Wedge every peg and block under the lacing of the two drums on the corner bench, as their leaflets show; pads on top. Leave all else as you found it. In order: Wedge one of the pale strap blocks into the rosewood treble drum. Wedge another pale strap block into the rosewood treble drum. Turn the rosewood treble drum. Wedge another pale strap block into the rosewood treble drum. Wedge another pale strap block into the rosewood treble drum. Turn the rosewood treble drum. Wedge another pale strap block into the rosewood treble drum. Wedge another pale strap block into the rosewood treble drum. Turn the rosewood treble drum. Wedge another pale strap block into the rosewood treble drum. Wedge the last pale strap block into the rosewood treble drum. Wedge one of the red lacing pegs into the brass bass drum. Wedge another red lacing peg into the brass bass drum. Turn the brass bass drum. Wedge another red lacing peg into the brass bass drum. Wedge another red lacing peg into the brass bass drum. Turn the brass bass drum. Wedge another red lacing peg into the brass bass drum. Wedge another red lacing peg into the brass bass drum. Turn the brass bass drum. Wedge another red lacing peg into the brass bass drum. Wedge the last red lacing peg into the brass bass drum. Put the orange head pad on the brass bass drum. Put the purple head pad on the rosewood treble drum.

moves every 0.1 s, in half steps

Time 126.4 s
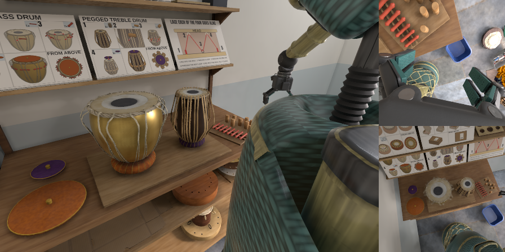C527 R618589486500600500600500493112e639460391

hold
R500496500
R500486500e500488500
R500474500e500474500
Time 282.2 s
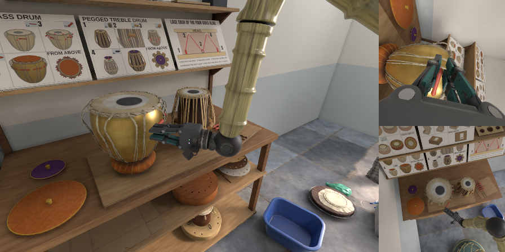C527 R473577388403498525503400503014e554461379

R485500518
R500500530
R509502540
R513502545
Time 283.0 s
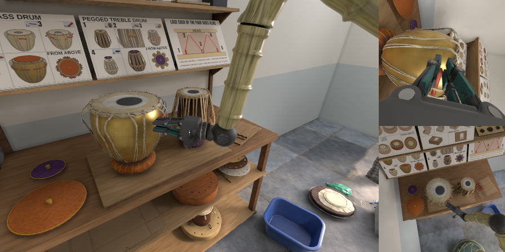C527 R475579404403498525503400503014e558462387

R504518523
R500522511
R498524506
R497524503
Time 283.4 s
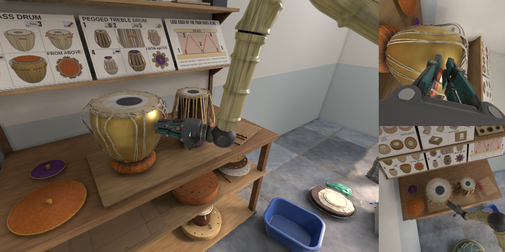C527 R475583408403498525503400503014e556467389

R496514499
R497504497
hold
hold
hold
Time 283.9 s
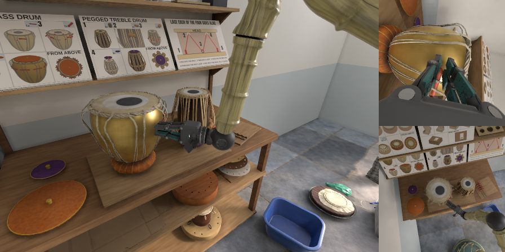C527 R475585408403498525503400502014e555469390

R499500497500500500510
R499500497500500500508
hold
hold
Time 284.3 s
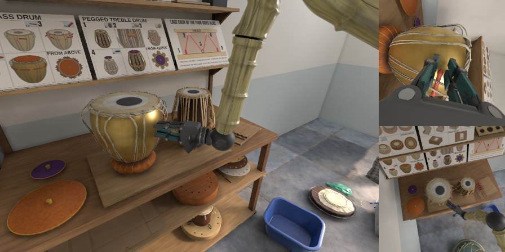C527 R474585408403498525503400502022e555469389

R514498497
R540498489
R565500486499500497500e520488514
R580502491498500495500
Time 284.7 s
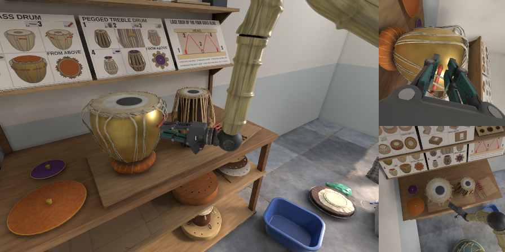C527 R482585406403499525502400503022e557467391

R586510511495504490500
R587526537490508481500
R586536555488510476500e543480529
R585538564486512474500e545478527
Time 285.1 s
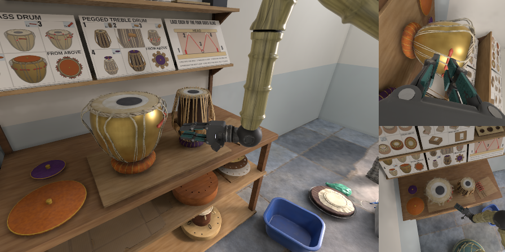C527 R501590413405512530490401509022e565463395

R584540566484512473500e541476522
R582536567484512473500e539476517
R580538566485512471500e536478513
R580538570485512471500e536480513
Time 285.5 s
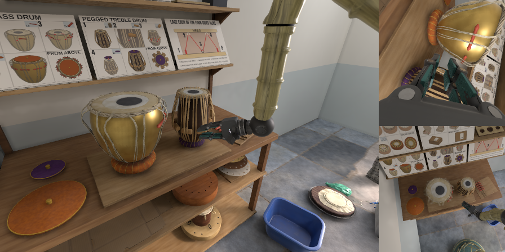C527 R519599427413535535472407522022e573459400

R578538572485512471500e534482513
R575536573487512472500e531486514
R573536574487512472500e530488516
R570536577485512471500e527492514
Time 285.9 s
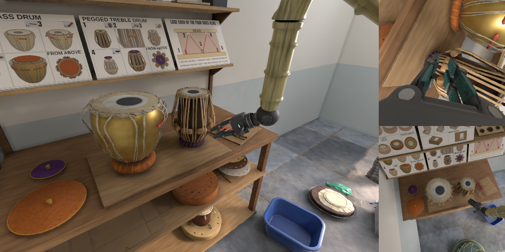C527 R536607444425555537456417534022e581456404

R566536580485512471500e526496516
R563534583486512469500e531500520
R560534586485512471500e535504526
R556534589487514472500e544510536
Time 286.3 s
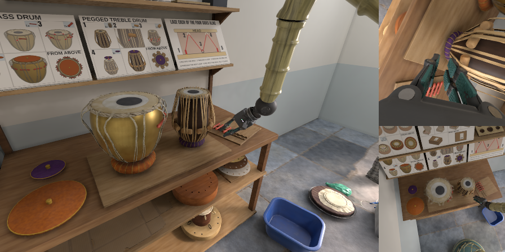C527 R550615462442573535443432547022e589457410

R552534590487512472500e558516545
R545532591485512471500e580522555
R538528587486512474500
R531520571491508479500
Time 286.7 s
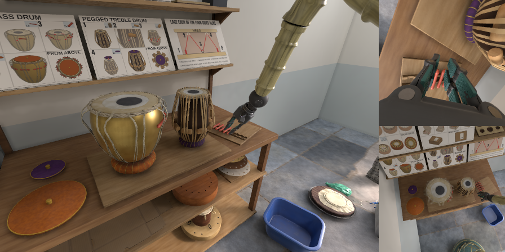C527 R560622482461587531436450558022e607462422

R519512546495506485500
R508502518
R497496501
R498496495
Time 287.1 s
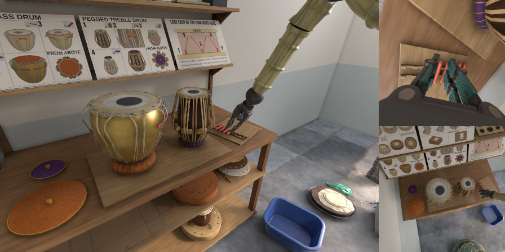C527 R563624489468590530434456561022e617465427

hold
R494504498500500500500
R490522505
R489538513
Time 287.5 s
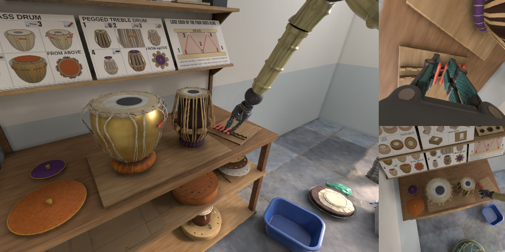C527 R561625489468590530434456561022e616468428

R488542515
R488532510
R489524507
R490518503
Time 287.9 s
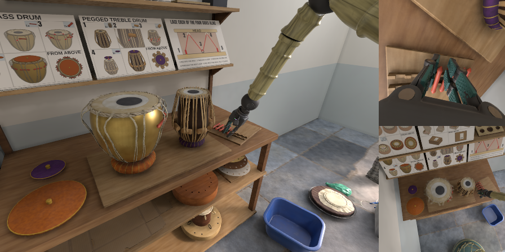C527 R559634492468590530434456562022e612475431

R494508500
hold
hold
hold
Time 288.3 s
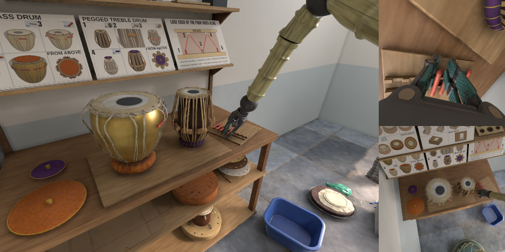C527 R558635492468590530434456561022e611476432

hold
hold
R498496499
R498496499
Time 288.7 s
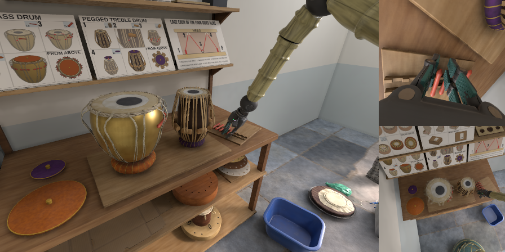C527 R558635492468590530434456561022e612476432

hold
hold
R501498498500500500478
hold
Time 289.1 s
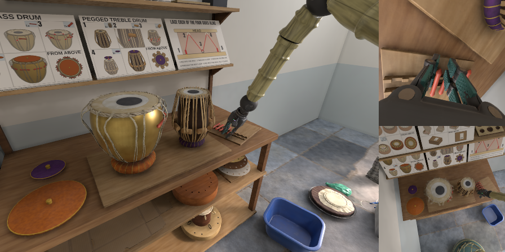C527 R558635492468590530434456561020e612476432

hold
hold
R499486497
R499462497
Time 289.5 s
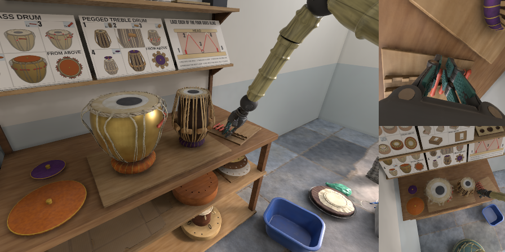C527 R558634492468590530434456561013e613475431

R496442482499500504500
R491438456497502509500
R484450428495502513500
R478464409492502516500
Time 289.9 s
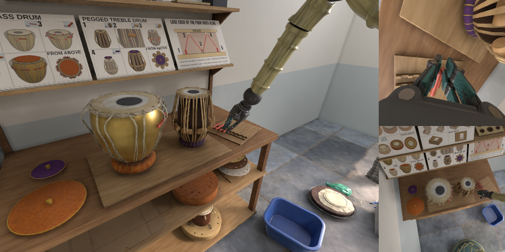C527 R557623486464589529437454563013e615464426

R476474399492504521500
R476476399492504522500
R469476401494504521500
R463474403495504519500
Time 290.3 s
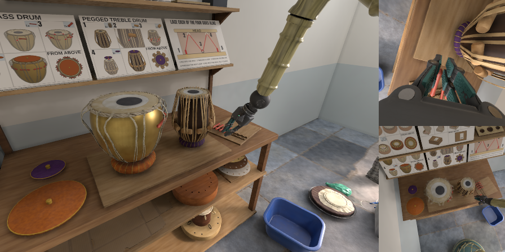C527 R550617462450583525448448567013e605455417

R456474405497504518500e453476459
R452472405499504519500e451478458
R451472409502504518500
R445472413504502517500
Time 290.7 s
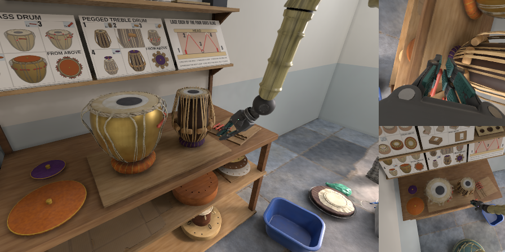C527 R542611444441576527457442569013e593450406

R441472416508502514500
R438472419510502512500
R432470424513500511500e418490416
R431470427516500508500e419492408
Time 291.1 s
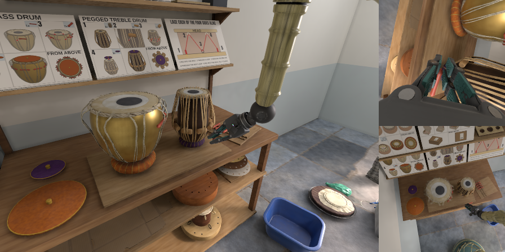C527 R529606426434568532464434566013e575447390

R428470429519500507500
R424470434522500508500
R421470437524500509500
R420468438524502509500
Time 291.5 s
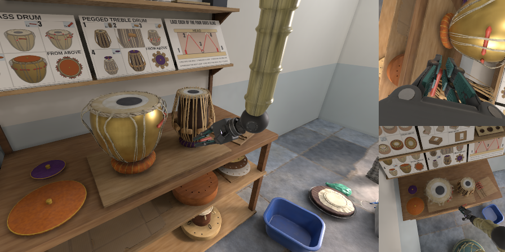C527 R513599411431559541468423555013e556447364

R419468442526504510500e430516361
R417468443529506509500e448516382
R414468445529508509500e471512429
R414470449528508510500e484510473
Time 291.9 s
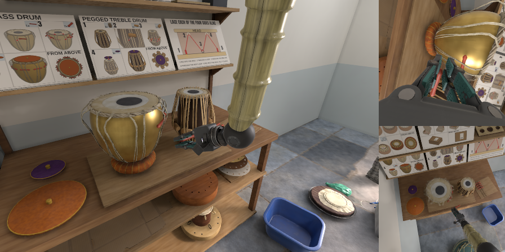C527 R493591396429543556476411538013e545449340

R413470453526512512500e488514498
R410468454526514512500e487520512
R409466453526518512500e482530525
R410468456526520512500e473542516
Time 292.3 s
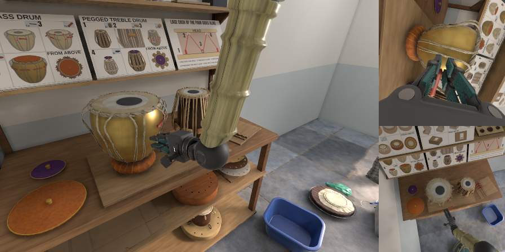C527 R473585385434525570486403522013e542453342

R410470460525522514500e465552508
R408470460524524515500e462562509
R421472464522522515500e464562506
R436478470519516511500e468554494
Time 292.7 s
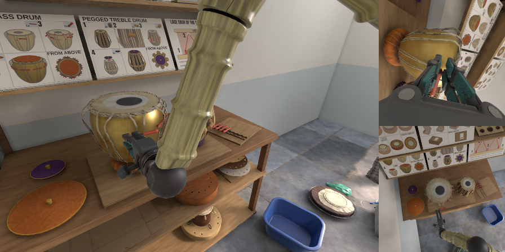C527 R455578377446506584498400506013e535465343

R456484480512510507500e477538498
Re490518503
R496498499
R499498502502498501500
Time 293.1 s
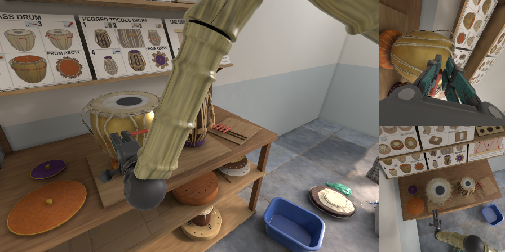C527 R449577374450500587501400501013e532470343

R500498500
hold
R488500498
R466500494
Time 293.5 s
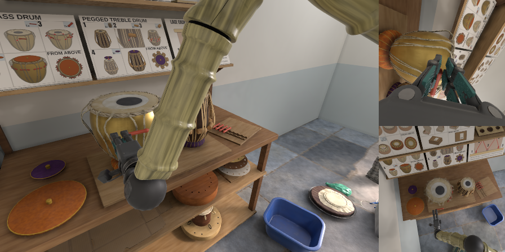C527 R449576374450500586502400500013e532470342

R448502491
R441502493
R446500501
R457500512e491520507
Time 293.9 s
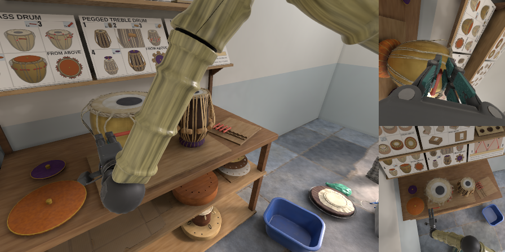C527 R436577373450500587501400500013e529476340

R467500520e495516513
R480500525e499510515
R495500526
R511500523
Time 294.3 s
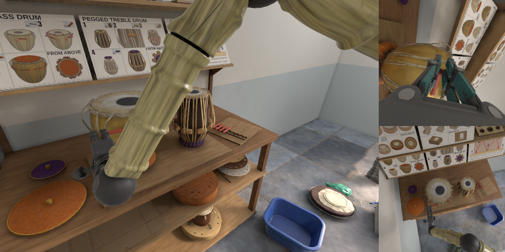C527 R431577377450500587501400500013e528478343

R527500521
R538500523
R546502526
R548504526
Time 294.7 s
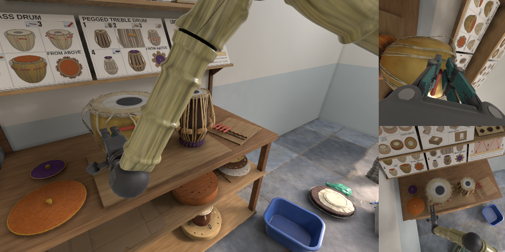C527 R439577383449500586502400500013e530475346

R544506525
R535510521
R524516515
R514522509e495516513
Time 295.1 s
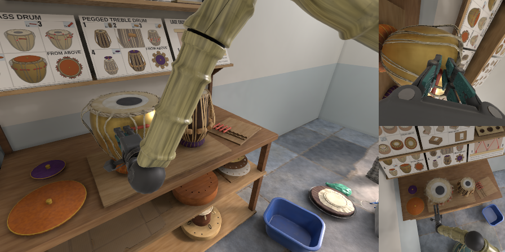C527 R447579388449500586502400500013e532473349

R504524506
R500526506
R498520506
R497514507
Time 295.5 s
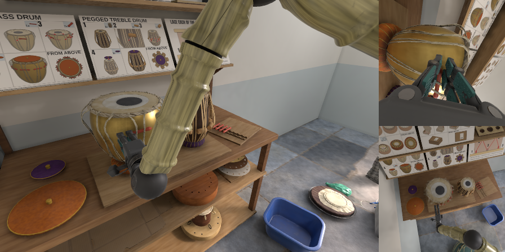C527 R447584388450499586501400499012e530478350

R497506507
hold
hold
hold
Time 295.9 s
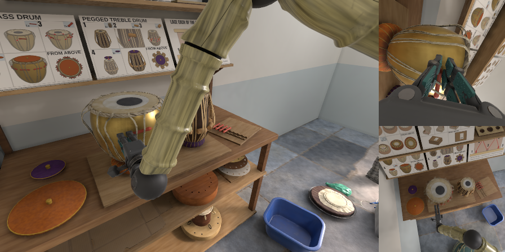C527 R447585388450499587501400499012e530478350

R498502506497500501510
R497502503
R497502503
R498500499500498500500
